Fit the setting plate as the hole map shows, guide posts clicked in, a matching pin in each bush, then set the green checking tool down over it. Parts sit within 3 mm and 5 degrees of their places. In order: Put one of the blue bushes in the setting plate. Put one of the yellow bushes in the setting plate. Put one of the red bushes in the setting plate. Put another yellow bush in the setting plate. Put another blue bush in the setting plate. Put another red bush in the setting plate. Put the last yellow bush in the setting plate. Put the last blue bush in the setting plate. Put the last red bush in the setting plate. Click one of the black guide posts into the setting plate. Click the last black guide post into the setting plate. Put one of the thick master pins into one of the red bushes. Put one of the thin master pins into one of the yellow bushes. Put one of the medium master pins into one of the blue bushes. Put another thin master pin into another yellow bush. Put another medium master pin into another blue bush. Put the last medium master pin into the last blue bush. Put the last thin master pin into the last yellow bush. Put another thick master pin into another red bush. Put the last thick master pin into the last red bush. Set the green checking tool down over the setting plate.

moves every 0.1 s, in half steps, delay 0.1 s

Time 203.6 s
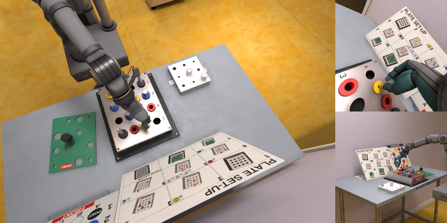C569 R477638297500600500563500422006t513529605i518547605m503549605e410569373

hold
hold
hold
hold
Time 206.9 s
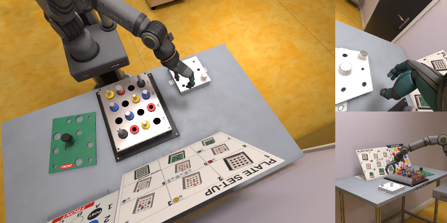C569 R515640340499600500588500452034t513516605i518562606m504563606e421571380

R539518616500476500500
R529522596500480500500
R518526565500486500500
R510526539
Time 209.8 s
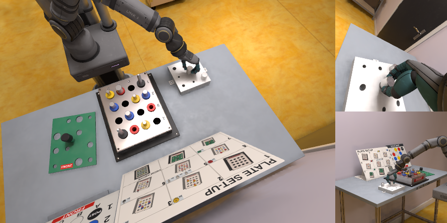C569 R522652361500600500594500466021t513522604i518556605m504555605e427573384

R451428439500514500500t500508498i500494498m500497499
R429440415502520501500t501510498i499493498
R413454400502526501500
R404464388500528500500
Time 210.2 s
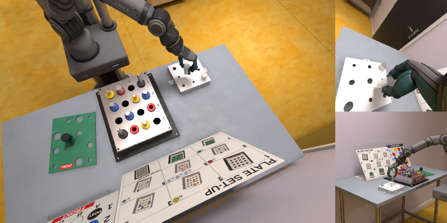C569 R516641354500600500592500461020t512522604i518555605m504555605e420569384

R401468385500528500500
R401470385500528500500
R401470385500528500500
R403470388500530500500
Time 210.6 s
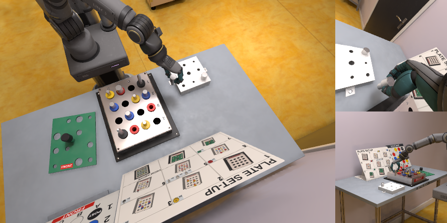C569 R501636337500600500585500448020t513523604i517556605m504555605e412566384

R410474396499528502500
R421482408499524502500
R439492429499518502500
R458504450500512500500
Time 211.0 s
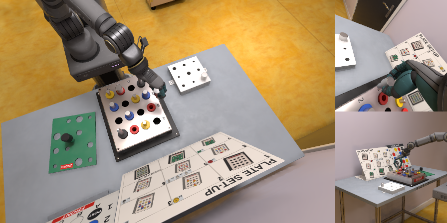C569 R487632321500600500577500436020t513523604i517556605m504555605e407564384

R474510470
hold
hold
hold
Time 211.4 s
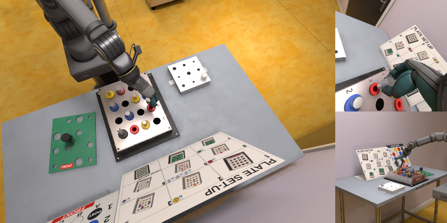C569 R482633314500600500573500432020t513523604i517556605m503555605e406565383

hold
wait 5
R498510499
R497522501
R497528501
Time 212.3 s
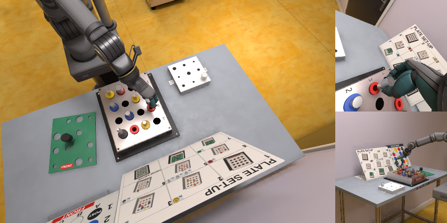C569 R482634314500600500573500432020t513523604i517556605m503555605e407565382

R498526499t500509498
R500522500
R498520499
hold
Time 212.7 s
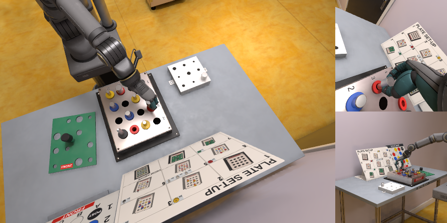C569 R482638314500600500573500432020t512522604i517556605m503555605e407565381

hold
hold
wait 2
R500510500
R500520500
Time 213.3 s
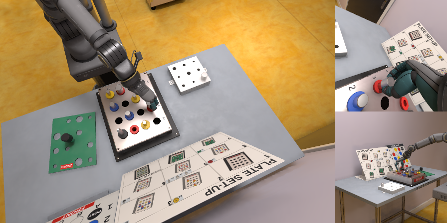C569 R481639314500600500573500432020t512522604i517556605m503555605e407565381

R498528499
R498528499t501507498i500495499m500498500
R498520499t500502500i500498500m500499500
R498512499t500499500i500501500m500501500
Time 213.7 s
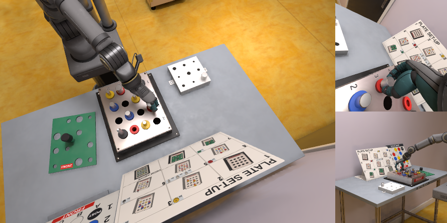C569 R481643314500600500573500432020t512522604i517556605m503555605e408566380

Rt500498500i500501500
Rt500498500i500502500m500502500
Rt500498500i500502500m500503500
Rt500497500i500504500m500504500
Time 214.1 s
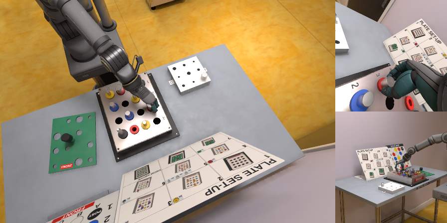C569 R481645314500600500573500432025t512520604i518558605m503557605e409566380

Ri500503500m500504500
Rt501498500
R501490498
R501476498
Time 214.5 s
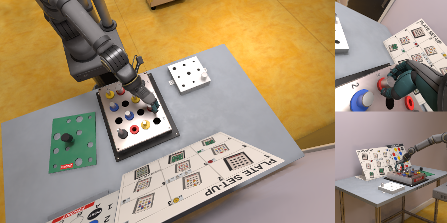C569 R481645314500600500573500432031t512518604i518561605m503561605e409566380

R507456504
R517440512500496500500
R542446531500492500500t500499500i500501500m500501500
R573466552500484500500
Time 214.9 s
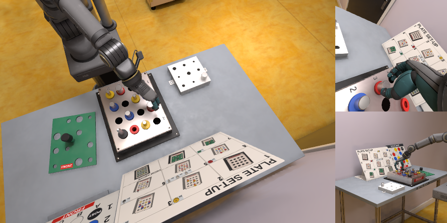C569 R483638315500600500574500432031t513517604i518561605m503561605e408565381

R599490571500480500500i500501500
R612508581500476500500t500499500
R619516586500474500500
R618520588500474500500
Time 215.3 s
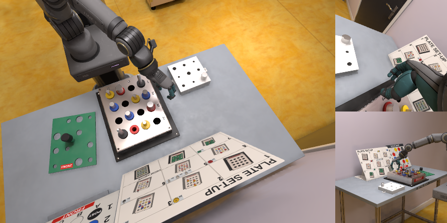C569 R498636326499600500580500440033t512516604i518562605m503562605e412567381

R620520588501474498500
R620520588501474498500
R619518586501474498500
R617518585500474500500
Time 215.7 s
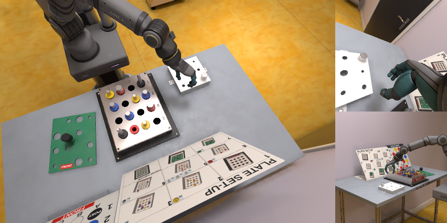C569 R520640341499600500589501454033t512516604i518562605m503562605e425573379

R607520578501476498500
R592524566501480498500
R568526550501486498500
R544526532501490498500
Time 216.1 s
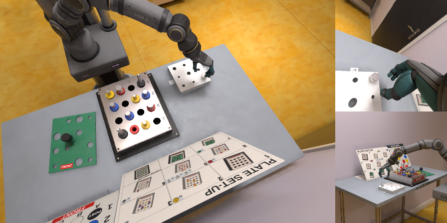C569 R535643352499600500594501465033t512516604i518562605m503562605e436582379

R523522518
hold
hold
hold
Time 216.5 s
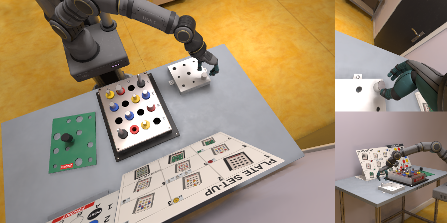C569 R539646355500600500594500467033t512516604i518562605m503562605e438584379

hold
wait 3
R499514497
R499528497
R499544497
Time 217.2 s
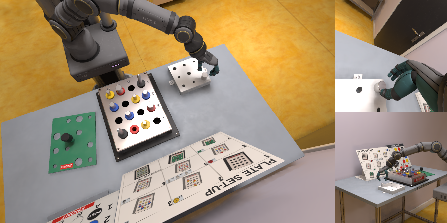C569 R539647355500600501594500467033t512516604i518562605m503562605e438584379

R498548499t500503500i500497500m500497500
R498544499t500509500i500491500m500491500
R498534499t500502500i500498500m500499500
R498520499t501507499i500496499m500498499
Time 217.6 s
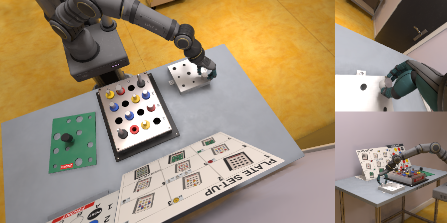C569 R539654355500600500594500467024t512521605i518557606m503557605e439586379

Rt500499500i500498500m500496500
Rt500502500i500497500m500498500
Rt501506499i500495499m500498500
Rt501511498i500493498m500498499
hold
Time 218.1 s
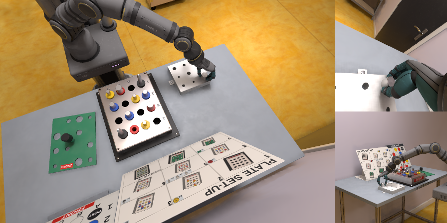C569 R539656355500600500594500467021t513522604i518556605m503556605e440587379

R498490499i499493498m500497499
R499474497
R499456497
R499442497t501510497
R487432489498502499500
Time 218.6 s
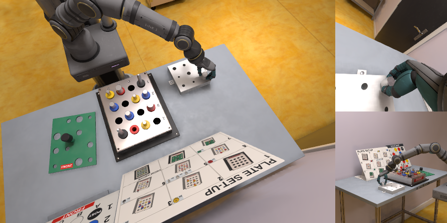C569 R538653354500600501594500467020t513523605i518555605m503555605e439585379

R468424470500508500500
R440426446500514500500
R413438425500522500500
R397452409500526500500
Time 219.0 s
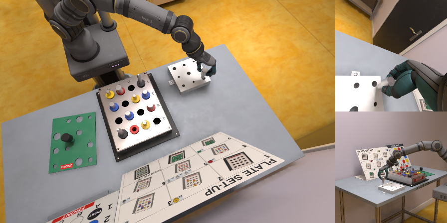C569 R535643351500600500593500464020t513523604i518556605m503555605e435581379

R389462402500528500500
R386466399499528502500
R386466399499528502500
R386466399499528502500
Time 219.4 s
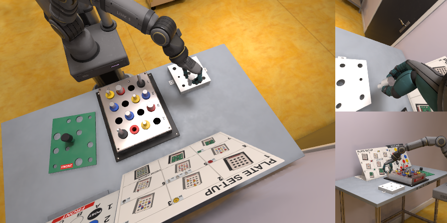C569 R519636337500600500587500451020t513523604i518556605m503555605e424573379

R386466399500528500500
R384468398500528500500
R384472398500530500500
R384476398500530500500
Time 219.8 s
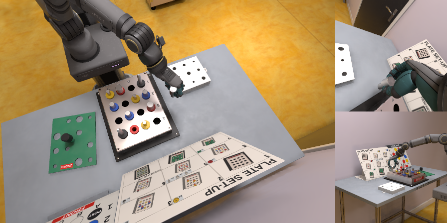C569 R501631321500600500579500438020t513523604i518556605m503555605e415569379

R384482398500530500500
R384486398502528501500
R384488398501528503500
R397496409499526502500
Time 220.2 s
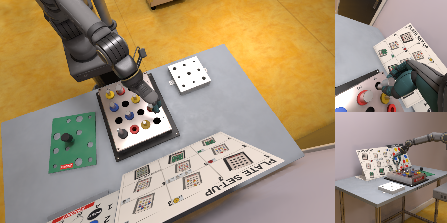C569 R483628306500600500568500427019t513523604i517555605m503556605e409567378

R417508426499522502500
R443522449t500509498m501496499
R467530472500508500500
R485528487
